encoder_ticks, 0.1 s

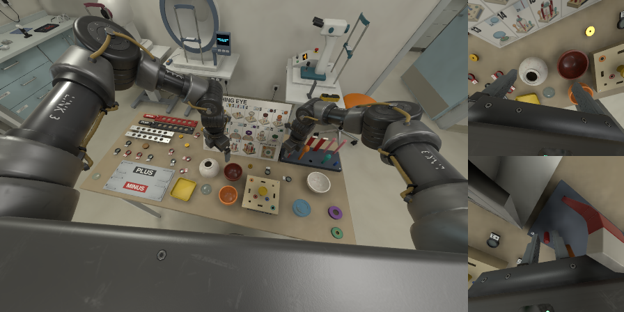R joints 77 20 -112 60 -61 2 94, 599 -249 901, 0 0 -100, 63 -78 0, 26. L joints 99 8 -127 95 -54 6 134, 515 105 1007, 0 0 -100, -67 -75 -1, 110. Torso joints 902. Base. Camera 121 5 1585, 54 4 -84, 7 -100 0
2930,2273,774,2734,1349,2072,3122,26,3171,2136,601,3124,1437,2112,3573,110,902,0,0,2048

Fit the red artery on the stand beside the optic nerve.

2924,2271,773,2726,1354,2071,3118,8,3171,2136,601,3124,1437,2112,3574,110,902,0,0,2048
